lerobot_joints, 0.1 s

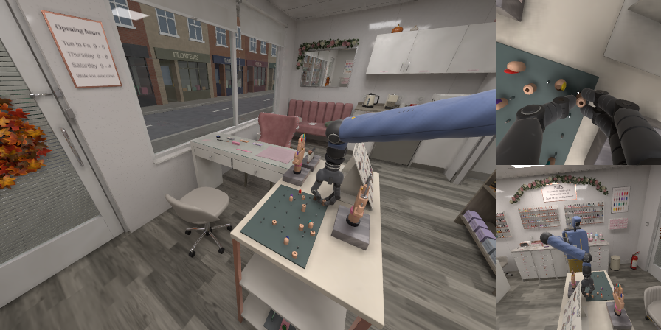R joints 115 19 -126 87 -64 25 -115, 865 -103 879, 0 0 -100, 2 -100 0, 6, tips 0 -14 177, 15 14 178, -15 14 178. Torso joints 568. Camera 143 27 1412, 83 30 -47, 34 -94 0
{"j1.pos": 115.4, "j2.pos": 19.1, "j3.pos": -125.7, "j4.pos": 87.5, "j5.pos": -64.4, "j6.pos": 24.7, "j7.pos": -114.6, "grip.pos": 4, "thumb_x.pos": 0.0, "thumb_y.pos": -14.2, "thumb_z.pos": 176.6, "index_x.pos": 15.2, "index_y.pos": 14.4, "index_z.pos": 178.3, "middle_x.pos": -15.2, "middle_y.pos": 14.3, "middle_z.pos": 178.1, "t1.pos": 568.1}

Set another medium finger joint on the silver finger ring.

{"j1.pos": 115.8, "j2.pos": 19.1, "j3.pos": -125.6, "j4.pos": 87.3, "j5.pos": -64.7, "j6.pos": 25.1, "j7.pos": -114.7, "grip.pos": 0, "thumb_x.pos": 0.0, "thumb_y.pos": -11.5, "thumb_z.pos": 175.4, "index_x.pos": 15.2, "index_y.pos": 12.7, "index_z.pos": 177.6, "middle_x.pos": -15.2, "middle_y.pos": 12.6, "middle_z.pos": 177.5, "t1.pos": 568.2}
